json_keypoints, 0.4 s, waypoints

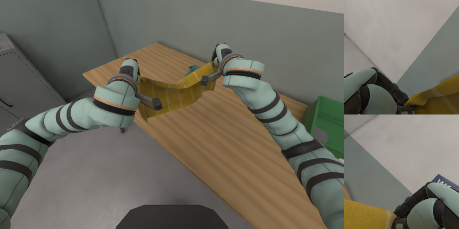R 604 -154 299, 67 -2 -74, 74 -1 67, 0, tips 13 32 105, 18 44 106, 4 45 107. L 509 112 299, 67 6 -74, -73 -7 -67, 0, tips 13 -29 105, 17 -41 105, 4 -40 106. Base. Head 0 42. Camera 153 0 543, 63 0 -77, 0 -100 0
{"right": {"points": [523.4, -152.4, 387.8, 596.6, -154.2, 292.2, 611.4, -154.4, 305.6], "thumb": [13.4, 31.7, 105.4], "index": [17.6, 44.0, 106.0], "middle": [3.6, 44.7, 106.6]}, "left": {"points": [428.7, 104.6, 387.7, 501.9, 111.5, 292.3, 516.6, 113.0, 305.8], "thumb": [13.4, -28.9, 105.2], "index": [17.2, -41.0, 105.1], "middle": [3.9, -39.5, 106.1]}, "base": [0.0, 0.0, 0.000], "head": [0.001, 0.735]}

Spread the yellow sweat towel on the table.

{"right": {"points": [573.5, -171.2, 378.8, 648.7, -168.7, 284.9, 663.2, -168.4, 298.6], "thumb": [16.2, 59.3, 92.5], "index": [15.9, 24.9, 96.7], "middle": [4.2, 35.0, 101.1]}, "left": {"points": [460.7, 88.6, 378.6, 535.2, 96.4, 284.3, 549.9, 98.2, 298.3], "thumb": [15.9, -56.9, 93.2], "index": [15.9, -24.2, 97.2], "middle": [4.3, -30.3, 100.8]}, "base": [-0.1, -0.2, 0.000], "head": [0.000, 0.734]}
